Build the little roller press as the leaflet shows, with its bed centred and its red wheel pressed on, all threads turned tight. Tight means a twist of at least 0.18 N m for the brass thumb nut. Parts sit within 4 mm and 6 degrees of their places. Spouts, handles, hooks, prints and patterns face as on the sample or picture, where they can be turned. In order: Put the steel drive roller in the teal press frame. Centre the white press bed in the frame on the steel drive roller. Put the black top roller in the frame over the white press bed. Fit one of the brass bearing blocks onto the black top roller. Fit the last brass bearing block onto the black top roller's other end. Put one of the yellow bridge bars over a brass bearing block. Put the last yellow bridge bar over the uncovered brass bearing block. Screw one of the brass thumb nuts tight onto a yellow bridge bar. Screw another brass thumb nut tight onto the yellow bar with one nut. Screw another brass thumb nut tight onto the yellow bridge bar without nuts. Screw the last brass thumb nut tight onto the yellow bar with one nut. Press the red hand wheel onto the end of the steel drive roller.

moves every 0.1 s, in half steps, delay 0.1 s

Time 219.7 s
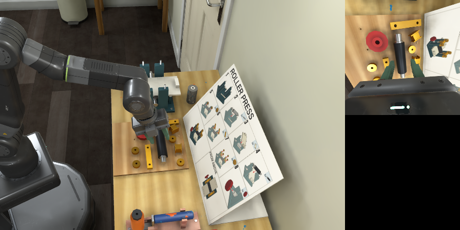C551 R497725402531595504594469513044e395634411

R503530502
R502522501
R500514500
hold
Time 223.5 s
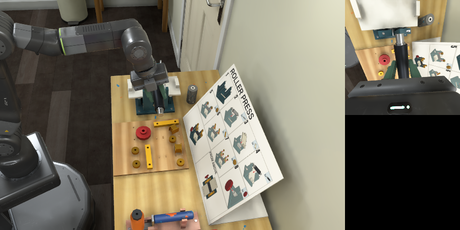C551 R494697429528596504595472513033e386631416

R484494603
R482504602502500501500
R481508592
R484508579500500500500
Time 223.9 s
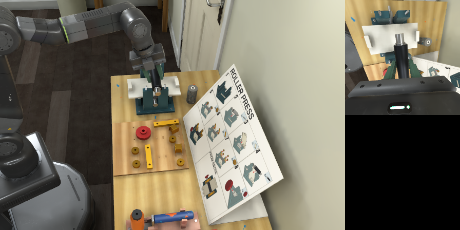C551 R490697450526596504595474514033e386632422

R488516561
R492522540
R494520517
R497514505
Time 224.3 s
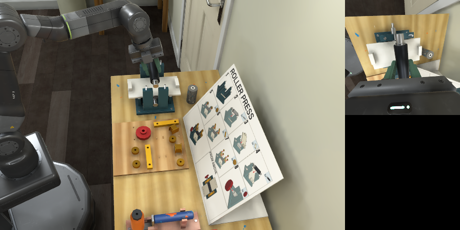C551 R489702462526597503596474514033e388633427

R497504501
R497496501500500500500
hold
hold
hold
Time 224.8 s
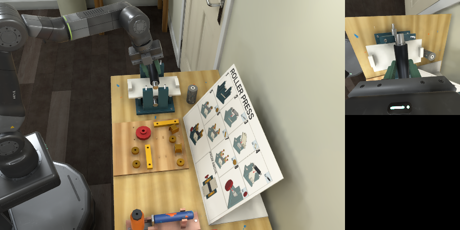C551 R489704463526597503596474514033e388634427

hold
hold
R499492497
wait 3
R497500498
R497506498
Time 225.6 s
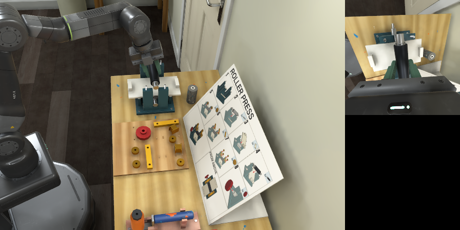C551 R489705462526597503596474514033e389634427

R497512498
R497516498
R498524499
R498528499
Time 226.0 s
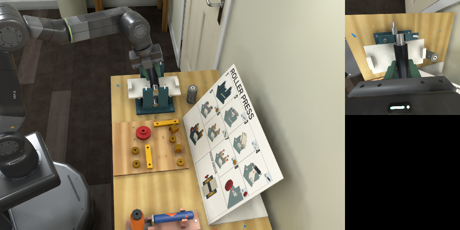C551 R489710462526597503596474514033e389634428

R496526500
R496520500
R497512501
R498508499
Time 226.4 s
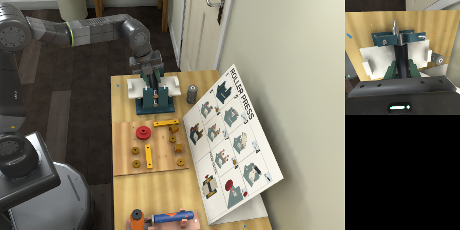C551 R489716462526597503596474514033e391634429

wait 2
R497494498
hold
R498500499500500500510
R497500501500500500507
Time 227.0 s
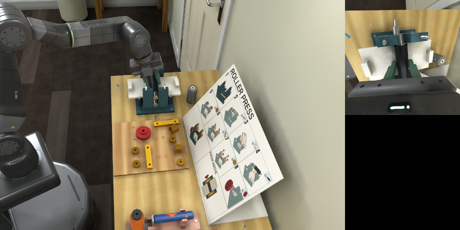C551 R489717462526597503596474514033e391634429

hold
hold
hold
hold
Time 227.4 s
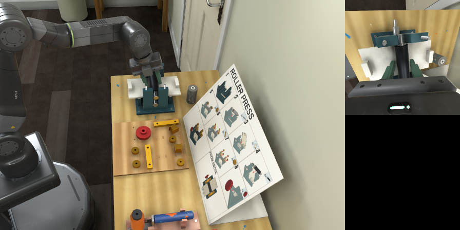C551 R489717462526597503596474514040e391635429

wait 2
R498480499500500500493
R499460497
R500440496
R503432488503502499500
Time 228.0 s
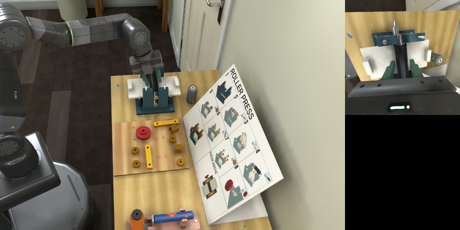C551 R489713462526597503596474514040e390634428

R512440461511516497500
R521456431520534494500
R528472416528548493500
R529480415535556493500
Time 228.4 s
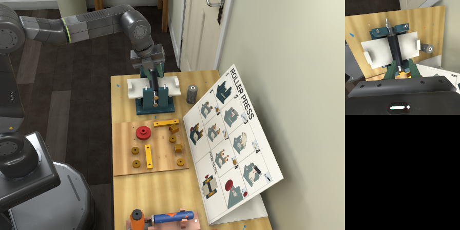C551 R492702454528596507596472500033e387633424

R529492419538558495500
R526502424540558496500
R527522430542556497500
R526538431542554500500
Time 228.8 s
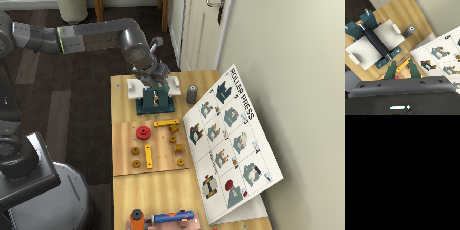C551 R499700435539590521582477448033e385631415

R526548431539550501500
R524554435534542502500
R519554450525528501500
R516548470513516501500
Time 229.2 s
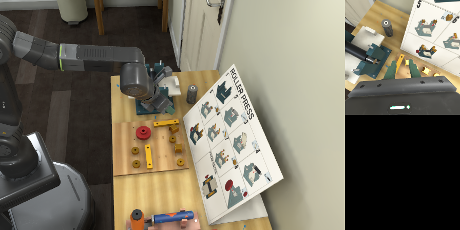C551 R504710422546584530561495421033e389632411

R510536487504506500500
R505524496
R500510500
hold
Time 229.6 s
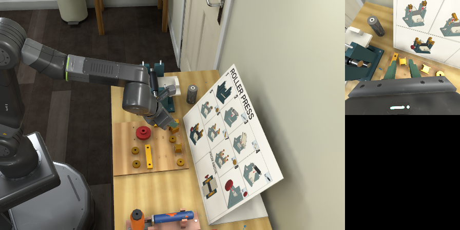C551 R507718418548582532556500417033e393633410

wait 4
R499498502
hold
hold
R497498501
hold
R499504502
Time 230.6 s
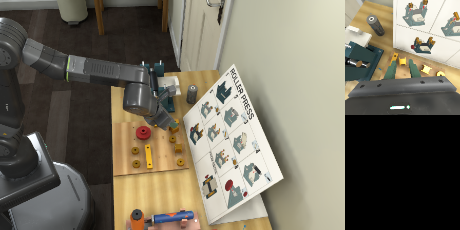C551 R507719418548582532556500417033e394634410

R502516504
R504526505
R505532508
R505532508
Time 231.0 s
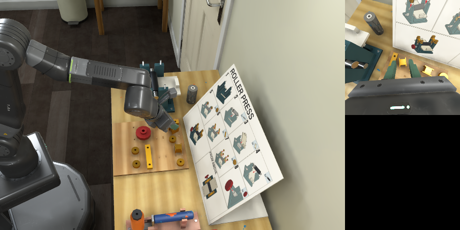C551 R508723419548582532556500417033e396634410

R506532506
R505524503
R503516502
R501510503
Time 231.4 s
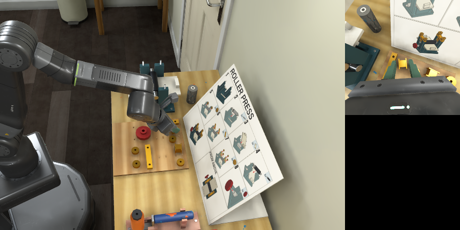C551 R509730420548582532556500417033e400636411

hold
hold
hold
R498498499500498500466
hold
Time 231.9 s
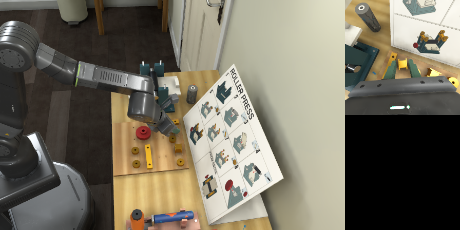C551 R509730421548582532556500417033e401636411

R497498501500500500500
hold
hold
hold
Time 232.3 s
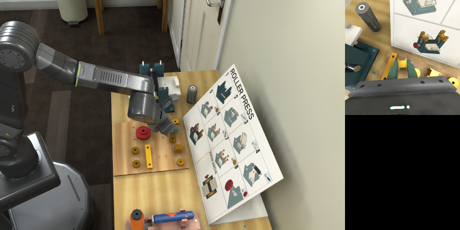C551 R509730421547582532556500417022e401636411

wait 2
R500480500
R499460502
R495440504500502500500
R493426512500504500500
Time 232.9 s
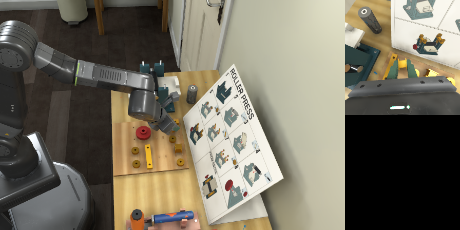C551 R510726421547582532556500417022e399636411

R489410521500508500500
R486402534500512500500
R479408550499516502500
R472422568499520502500
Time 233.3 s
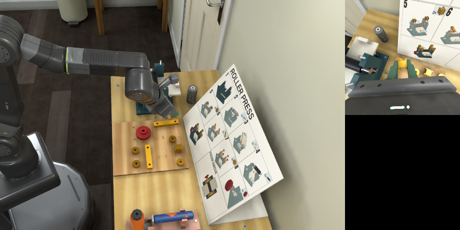C551 R508709425549582529551500414022e390632412

R468444583500522500500
R462464592500522500500
R462480596500524500500
R461492598501524498500
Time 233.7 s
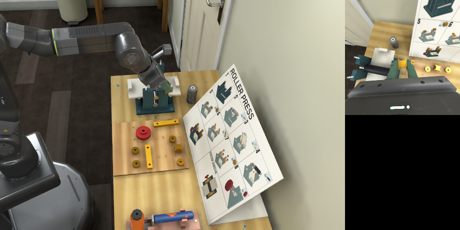C551 R500696444552583519535500406022e380630417

R460498600501522498500
R460498600501518498500
R463500595501516498500
R466502585501512498500
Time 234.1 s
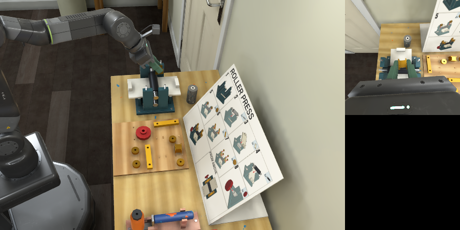C551 R493695463555582512522499402022e377630421

R474512566503508499500
R482520545503504499500
R488524523
R495520509500500500500
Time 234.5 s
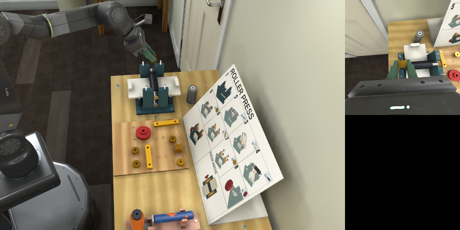C551 R487698479557582508515500401022e378631427

R497510501
R498502499
hold
hold
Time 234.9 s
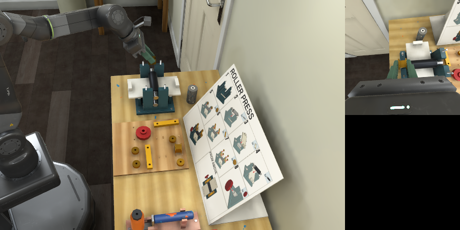C551 R487701479557582508515500401022e378631427

hold
hold
R499498497
R500498496
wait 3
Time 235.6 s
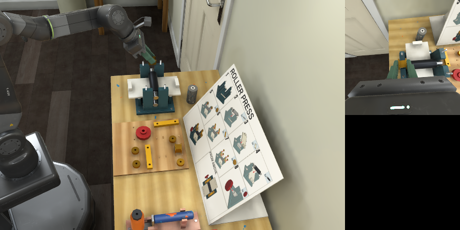C551 R487701479557582508515500401022e378631427

R498502499
R497508501501500498500
R499512502
R500512500
R498514499
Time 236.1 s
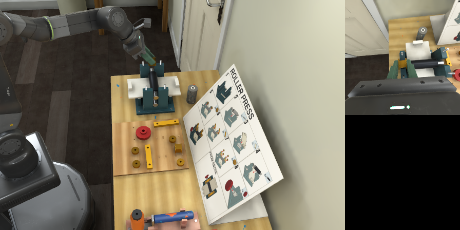C551 R487702479557582509515500401022e378631427

R498516499503502499500
R500520500
R499520502503500499500
R499518502
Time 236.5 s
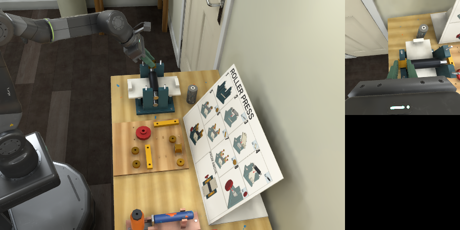C551 R487707479558581509514501401022e379631428

R499512502502500501500
R499508502
hold
hold
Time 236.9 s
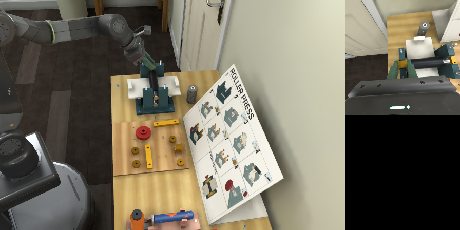C551 R487709479557581510514502401022e380631428

R499502502502500501511
hold
hold
hold
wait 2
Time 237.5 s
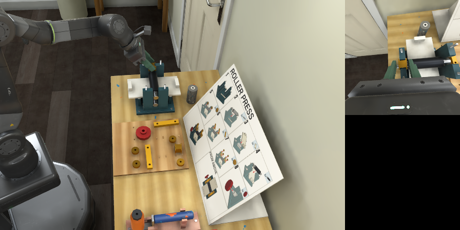C551 R487709479557582510514502401033e380631428

hold
hold
R499482497
R501466491
R509460470502510504500
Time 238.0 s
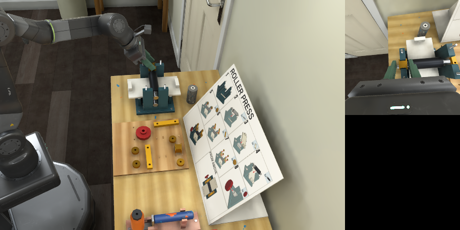C551 R487707479557582510514502401033e380631428

R520462444504522509500
R528472421503536514500
R531484408504544517500
R529490410504550517500
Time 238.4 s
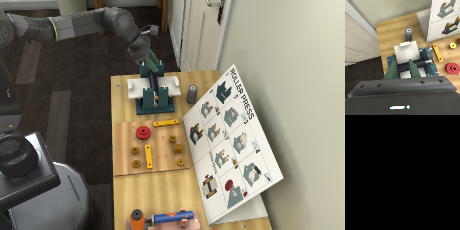C551 R493700464550587500490506401033e382631425

R526492415502554515500
R524494423501554514500
R522496426500554512500
R521496428498554508500
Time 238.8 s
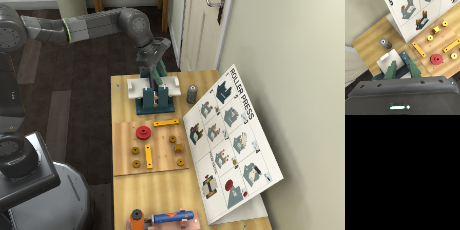C551 R498699447537591484451504413033e391634426

R520500430494556506500
R518508433492556505500
R519514434490554501500
R520518430488554500500
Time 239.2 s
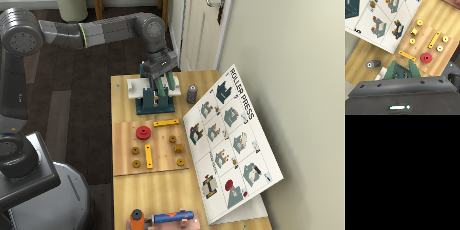C551 R503701432524591467420498440033e401638428

R521524428488554497500
R524532423484552495500
R523536420484550492500
R523540420484546492500
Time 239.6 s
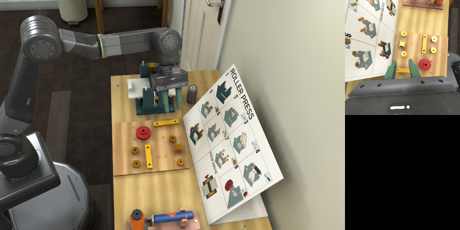C551 R508708416510586451403497475033e413645428

R522538426485538491500
R517538442490524494500
R511536460495512497500
R506528475
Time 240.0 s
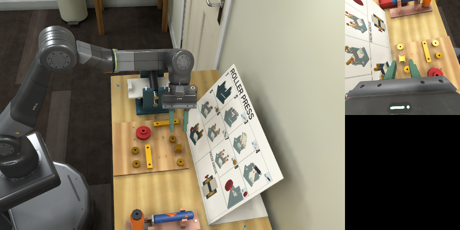C551 R512716403502582443400500496033e422650426

R500520488
hold
hold
hold
